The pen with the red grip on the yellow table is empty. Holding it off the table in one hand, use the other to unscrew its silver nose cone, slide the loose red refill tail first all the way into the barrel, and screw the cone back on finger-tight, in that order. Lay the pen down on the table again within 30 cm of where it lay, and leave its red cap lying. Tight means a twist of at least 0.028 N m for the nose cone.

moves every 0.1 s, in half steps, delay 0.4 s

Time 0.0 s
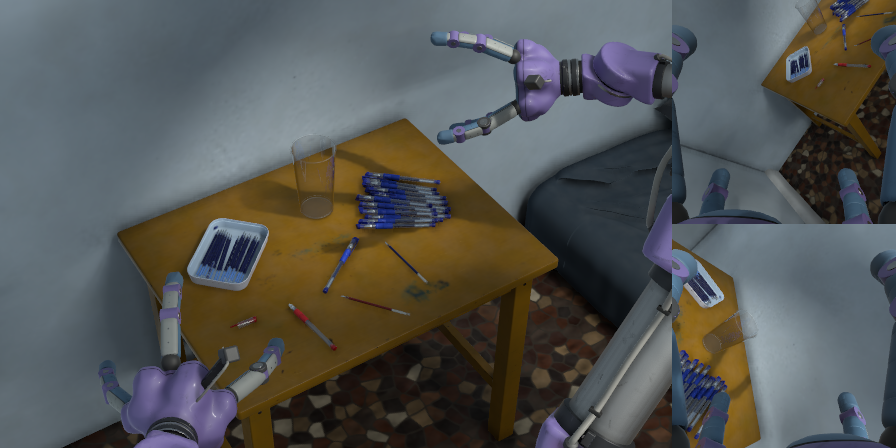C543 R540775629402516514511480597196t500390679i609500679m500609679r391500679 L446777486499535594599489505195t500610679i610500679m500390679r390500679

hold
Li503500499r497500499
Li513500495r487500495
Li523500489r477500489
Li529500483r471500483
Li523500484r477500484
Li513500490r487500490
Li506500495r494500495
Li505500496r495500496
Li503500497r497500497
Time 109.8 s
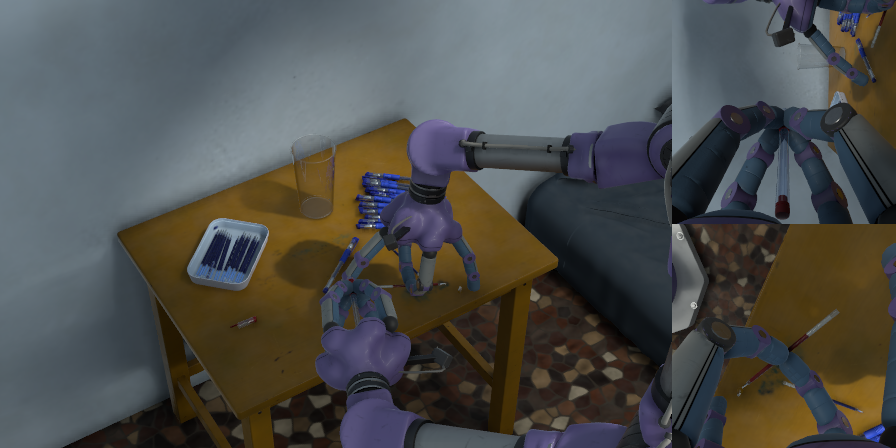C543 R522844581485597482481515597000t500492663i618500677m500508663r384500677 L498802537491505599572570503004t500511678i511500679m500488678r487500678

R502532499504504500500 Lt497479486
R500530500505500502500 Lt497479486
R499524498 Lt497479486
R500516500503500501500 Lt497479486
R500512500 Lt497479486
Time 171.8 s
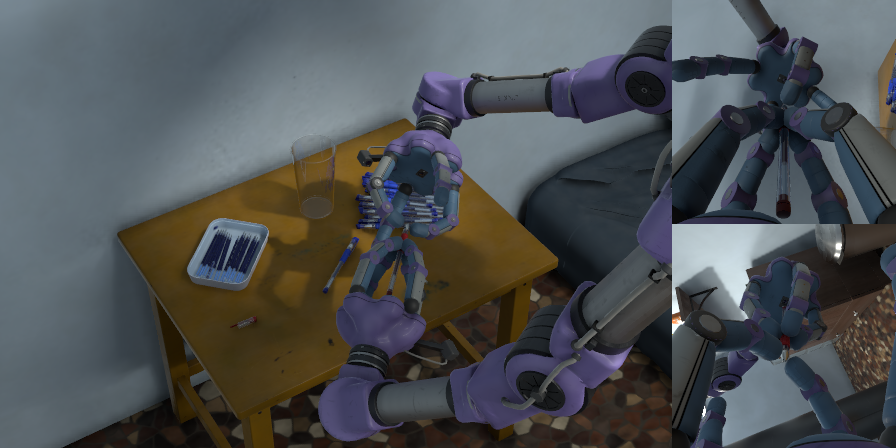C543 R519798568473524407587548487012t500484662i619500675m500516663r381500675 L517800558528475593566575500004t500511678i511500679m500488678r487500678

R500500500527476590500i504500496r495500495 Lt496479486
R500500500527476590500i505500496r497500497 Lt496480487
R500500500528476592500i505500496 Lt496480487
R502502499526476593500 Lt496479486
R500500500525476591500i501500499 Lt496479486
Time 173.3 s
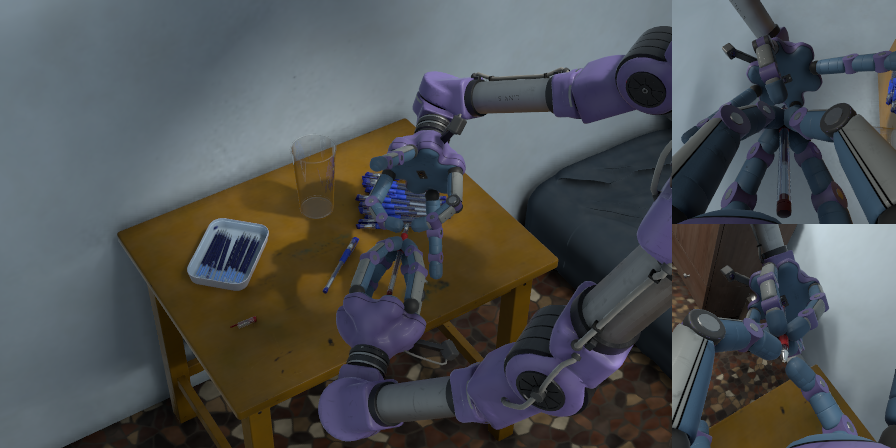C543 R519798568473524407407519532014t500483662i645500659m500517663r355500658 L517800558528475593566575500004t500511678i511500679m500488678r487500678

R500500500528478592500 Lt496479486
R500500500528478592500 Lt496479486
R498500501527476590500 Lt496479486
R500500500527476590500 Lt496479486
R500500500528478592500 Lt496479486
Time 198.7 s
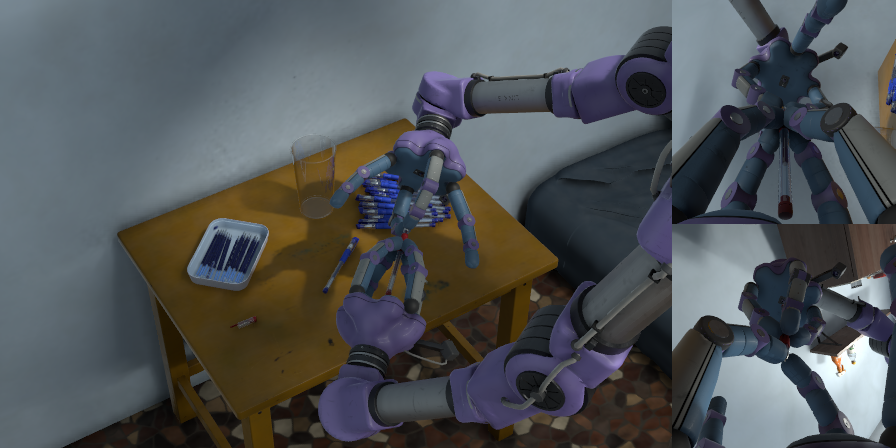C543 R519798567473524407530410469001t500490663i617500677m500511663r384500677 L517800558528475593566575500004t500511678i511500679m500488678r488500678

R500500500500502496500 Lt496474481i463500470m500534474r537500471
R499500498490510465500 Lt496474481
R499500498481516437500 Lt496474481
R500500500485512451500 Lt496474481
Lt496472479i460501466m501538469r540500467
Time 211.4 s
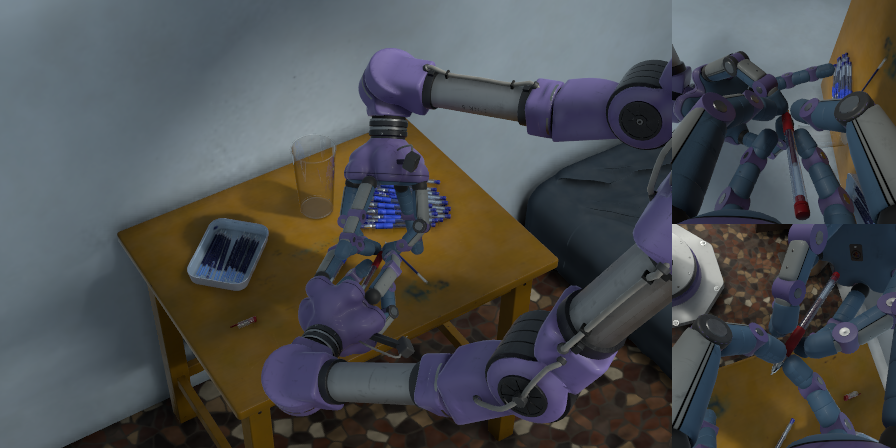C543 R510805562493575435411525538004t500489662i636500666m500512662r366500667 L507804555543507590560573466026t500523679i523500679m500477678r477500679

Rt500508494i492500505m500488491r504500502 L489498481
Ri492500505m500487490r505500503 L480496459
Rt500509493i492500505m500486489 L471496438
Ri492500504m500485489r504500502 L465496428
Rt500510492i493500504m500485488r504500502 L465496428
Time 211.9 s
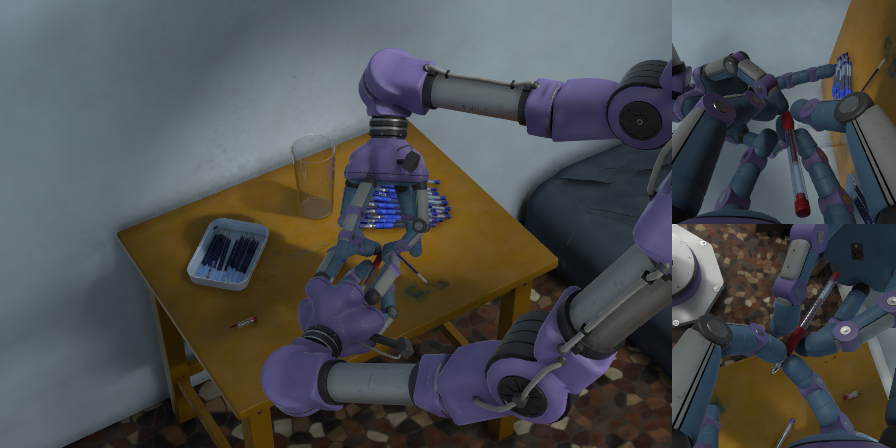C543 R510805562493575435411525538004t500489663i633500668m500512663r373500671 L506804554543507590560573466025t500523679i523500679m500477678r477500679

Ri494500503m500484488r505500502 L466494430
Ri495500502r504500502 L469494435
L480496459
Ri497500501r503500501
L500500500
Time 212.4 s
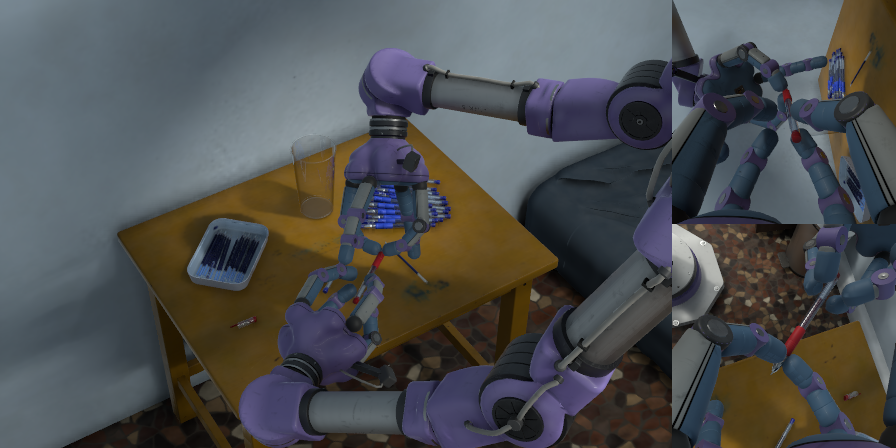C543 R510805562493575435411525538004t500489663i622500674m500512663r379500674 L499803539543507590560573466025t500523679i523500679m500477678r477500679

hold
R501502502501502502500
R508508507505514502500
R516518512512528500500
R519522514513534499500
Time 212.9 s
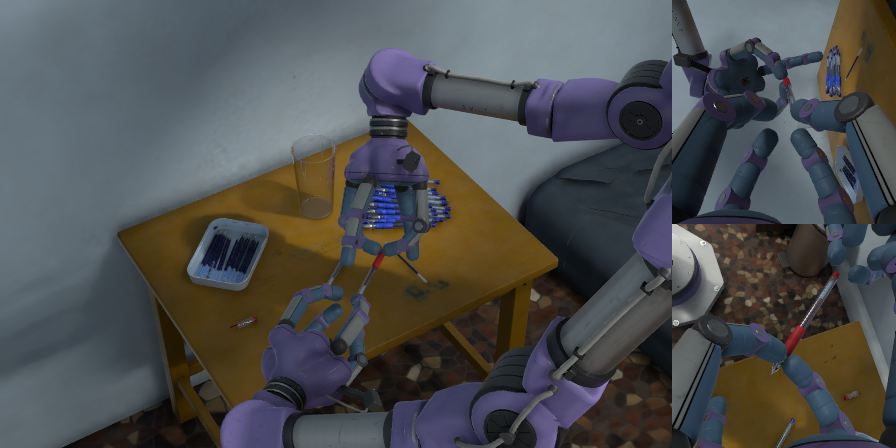C543 R510805562493575435411525538003t500489663i616500676m500512663r384500677 L495802530543507590560573466025t500523679i523500679m500477678r477500679

R518524515513536499500
R518524515513536502500
R518522513513536502500
R519522514511538503500
R519524514508538507500
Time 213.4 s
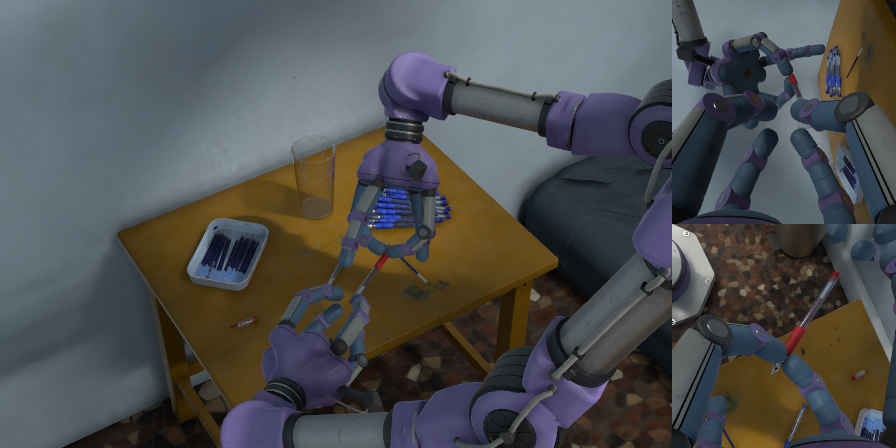C543 R512809565481580444421521557003t500489663i616500676m500512663r385500677 L495802530543507590560573466025t500523679i523500679m500477678r477500679

R519526514507536508500
R519524514507536508500
R518524515505538509500
R519524514504538511500
R519526514502536512500
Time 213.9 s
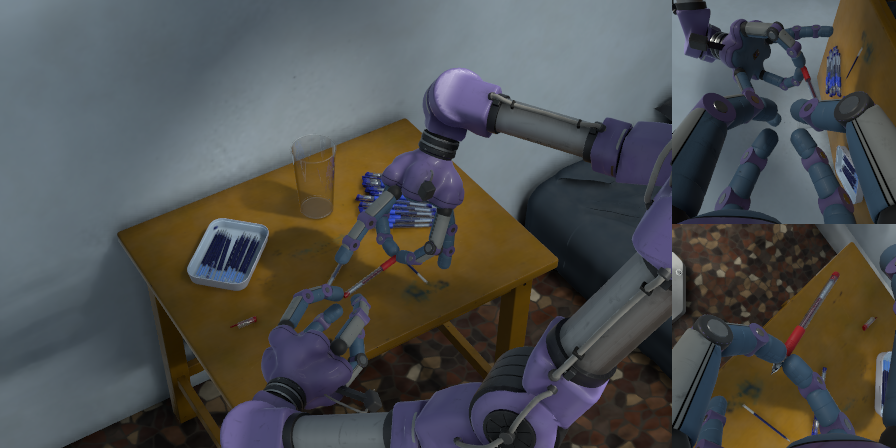C543 R516815569463584460442513580003t500489663i616500676m500512663r385500677 L495802530543507590560573466025t500523679i523500679m500477678r477500679

R519526514502536512500
R519526514501536515500
R518528513501534515500
R512542509502524508500
R505556504504514503500
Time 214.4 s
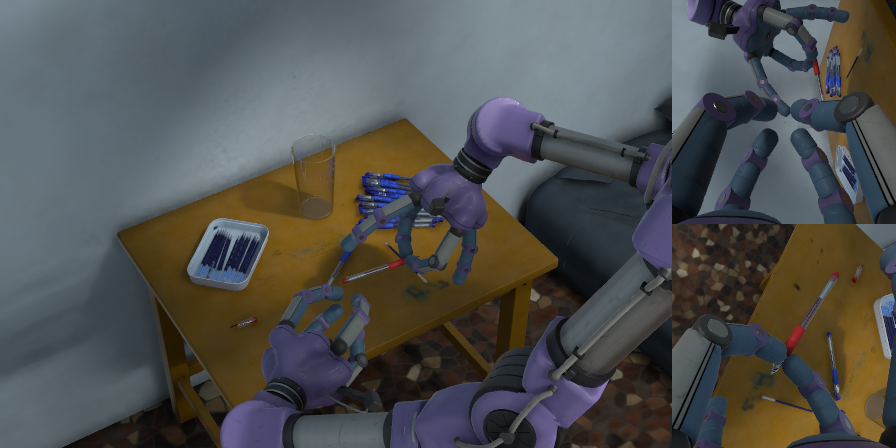C543 R521822574444580480474506596003t500489663i616500677m500512663r385500677 L495802530543507590560573466025t500523679i523500679m500477678r477500679

R503566501504508500500
R502568499504506500500
R499568498505504497500
R500564500504502495500m501484486
R502540499
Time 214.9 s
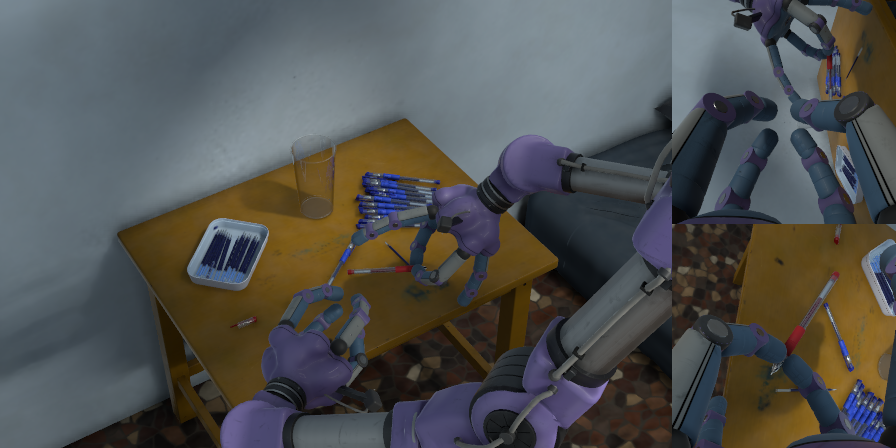C543 R523831577435576494495504600003t500489663i616500677m500512663r385500677 L495802530543507590560573466025t500523679i523500679m500477678r477500679

hold
hold
hold
R500508500
R500518500
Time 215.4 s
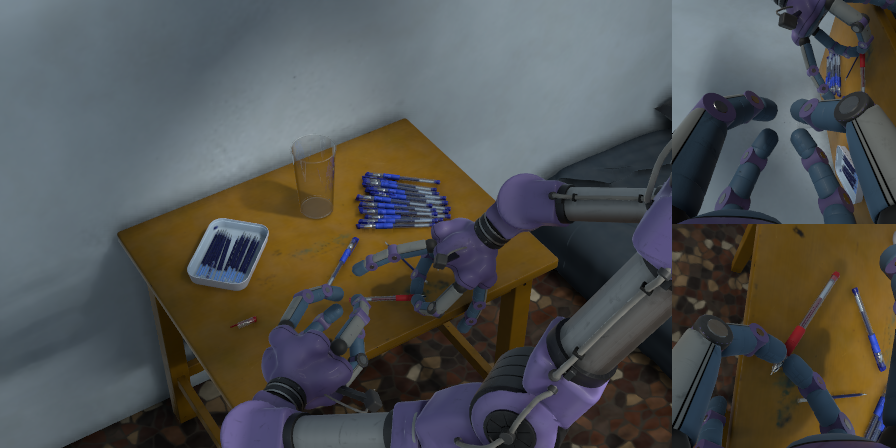C543 R524847578436577498498501600003t500489663i616500677m500512663r385500677 L495802530543507590560573466025t500523679i523500679m500477678r477500679

R500522500502502499500
R500522500
R499520498
R500518500
R500512500
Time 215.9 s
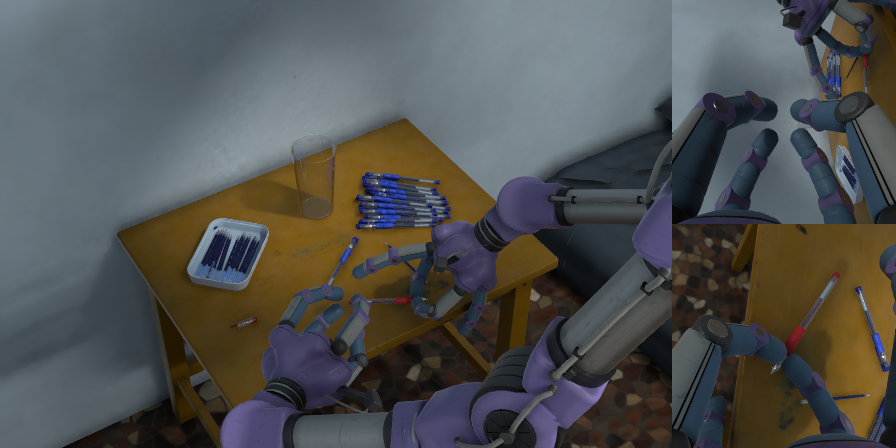C543 R524850578436577499498500600003t500489663i616500677m500512663r385500677 L495802530543507590560573466025t500523679i523500679m500477678r477500679

hold
hold
hold
hold
R500504500
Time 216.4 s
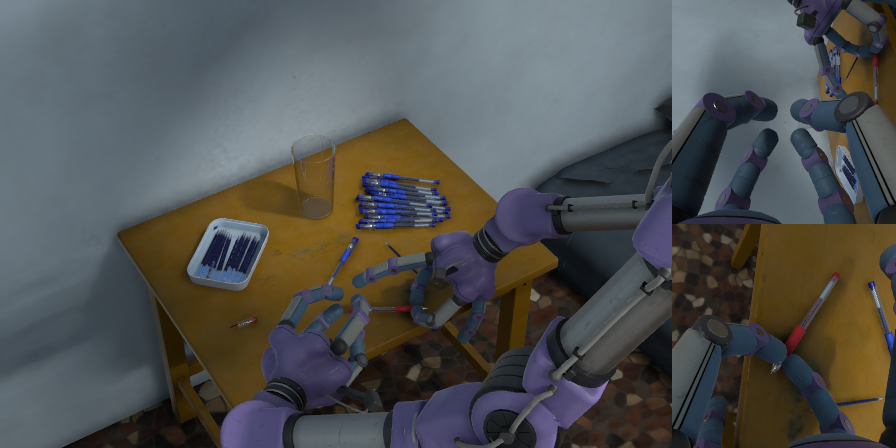C543 R523854578437577500499500600003t500489663i616500677m500512663r385500677 L495802530543507590560573466025t500523679i523500679m500477678r477500679

R500506500
R500506500
R500504500
R500506500
hold
R500500500
hold
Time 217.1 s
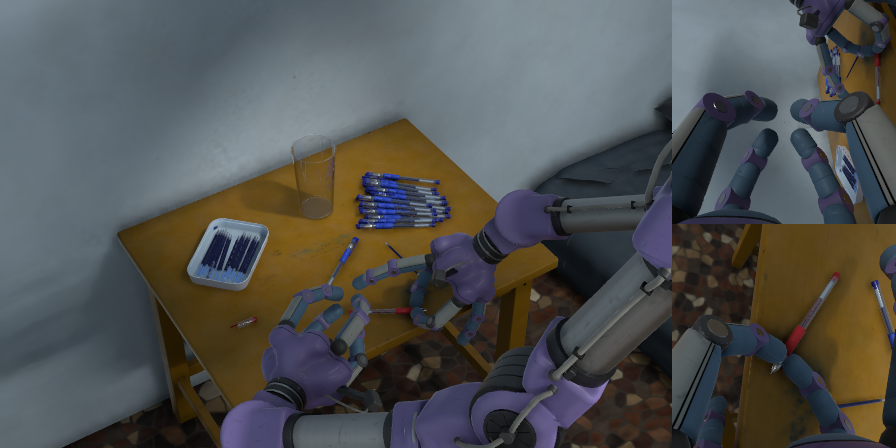C543 R524855577437577500499500600003t500489663i616500677m500512663r385500677 L495802530543507590560573466025t500523679i523500679m500477678r477500679

hold
hold
hold
hold
Rt500507495m500488491
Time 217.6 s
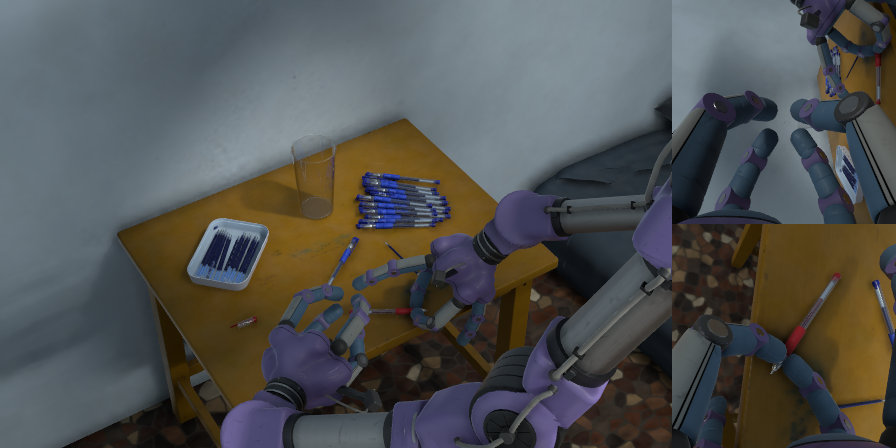C543 R524855577437577500499500600003t500489663i616500677m500512663r385500677 L495802530543507590560573466025t500523679i523500679m500477678r477500679

Rt500502499m500496498
Rt500499500m500501500
Rt500496500m500504500
Rt500493500i502500499m500506500r498500499
Rt500491500i514500492m500509500r486500493
Ri521500488m500506500r483500491
Rr479500488
Ri513500492r483500488
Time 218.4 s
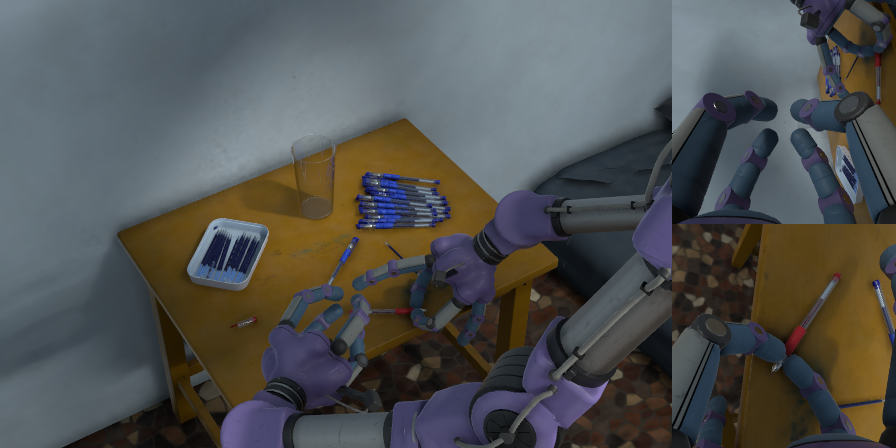C543 R524855577437577500499500600010t500485663i616500676m500515663r384500677 L495802530543507590560573466025t500523679i523500679m500477678r477500679

Ri510500492r488500491
Ri508500493
Rr495500496
Rr497500497
R500498500i502500499r498500498
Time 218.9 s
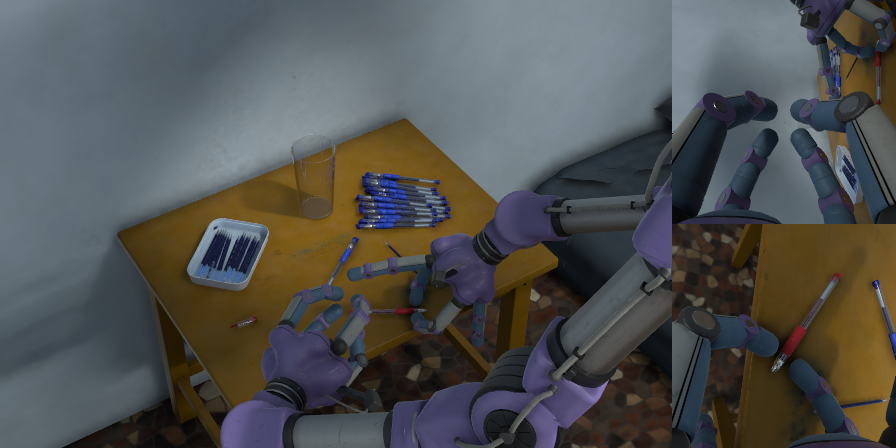C543 R523855577437577500499500600022t500479663i639500663m500521663r360500663 L495802530543507590560573466025t500523679i523500679m500477678r477500679

R500492500r497500497
R500484500
R503476501
R504470500t500498500m500502500r496500496
R507460501
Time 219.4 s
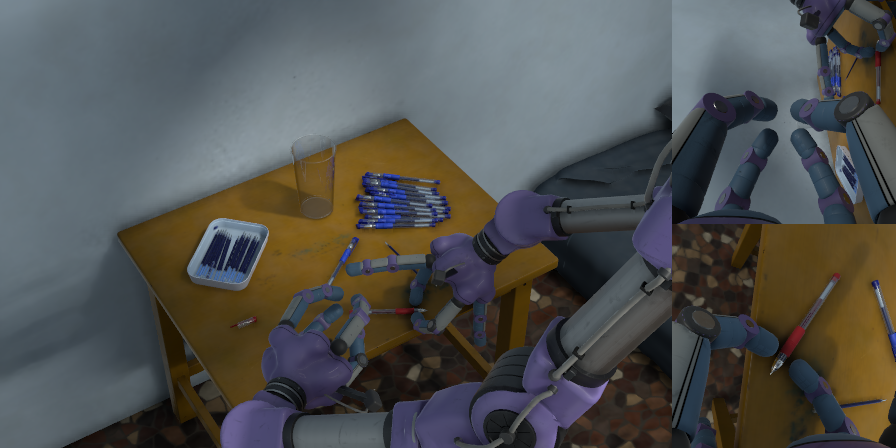C543 R523855577437577500499500600022t500479663i647500657m500521663r357500660 L495802530543507590560573466025t500523679i523500679m500477678r477500679

R512450500498500501500t500493500m500507500r496500496
R518438499t500493500m500508500
R522428499498498501500
R525424500
R523430501498498501500
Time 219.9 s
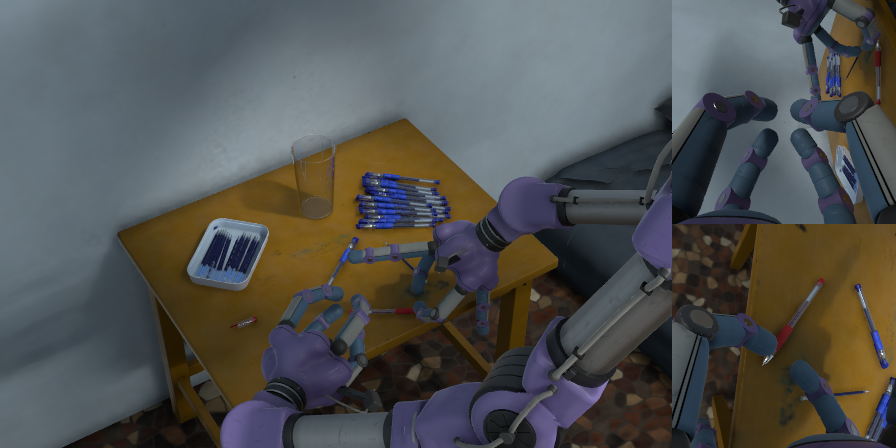C543 R525845578437577499499500600028t500476663i646500657m500523663r357500660 L495802530543507590560573466025t500523679i523500679m500477678r477500679

R512458500
R503486501
hold
hold
hold
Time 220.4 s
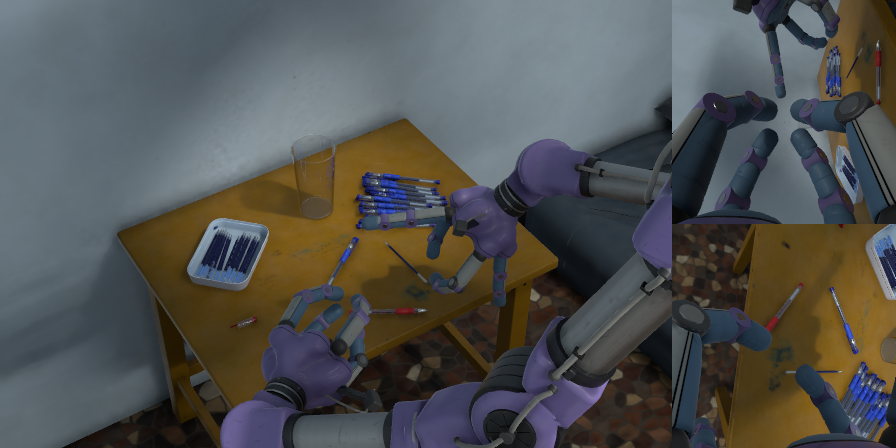C543 R531828577436577498498501600040t500471663i646500657m500530663r357500660 L495802530543506590560573466025t500523679i523500679m500477678r477500679

hold
hold
hold
hold
hold
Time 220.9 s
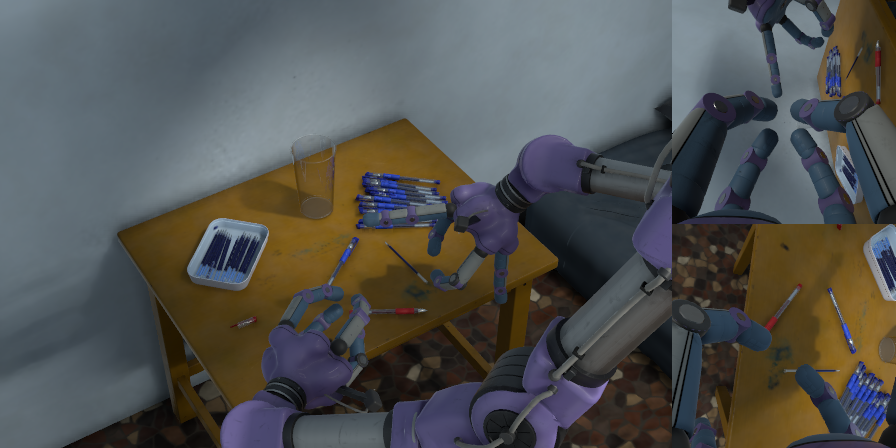C543 R531828577436577498498501600040t500471663i646500657m500530663r357500660 L495802530543507590560573466025t500523679i523500679m500477678r477500679

hold
hold
hold
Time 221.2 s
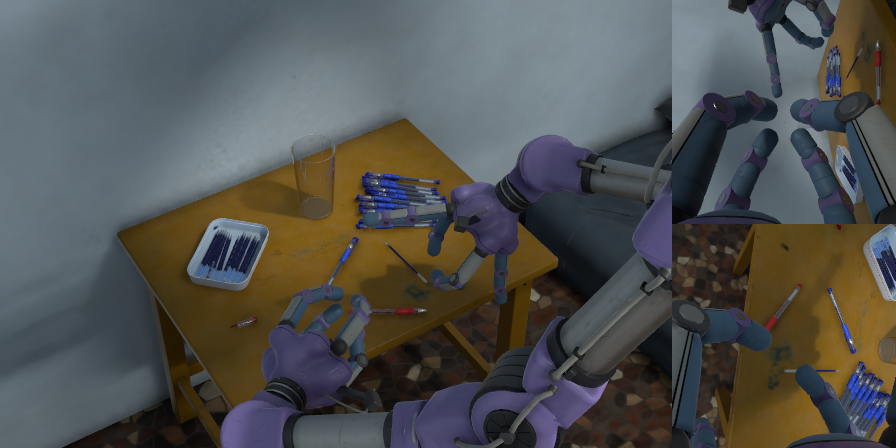C543 R531828577436577498498501600040t500471663i646500657m500530663r357500660 L495802530543507590560573466025t500523679i523500679m500477678r477500679

hold
hold
hold
hold
hold
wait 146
done
